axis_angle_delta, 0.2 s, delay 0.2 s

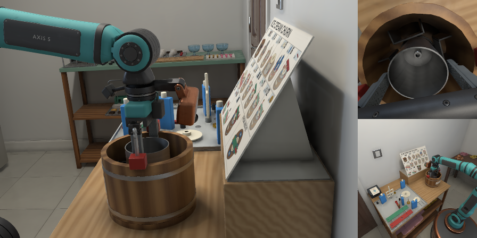R 545 90 945, 0 0 -100, -17 99 0, 110. Camera 930 -628 1284, -37 87 -32, 93 37 -7

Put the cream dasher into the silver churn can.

position: -0.1 0.9 10.8; rotation: 0.30 -0.95 0.09 0.1
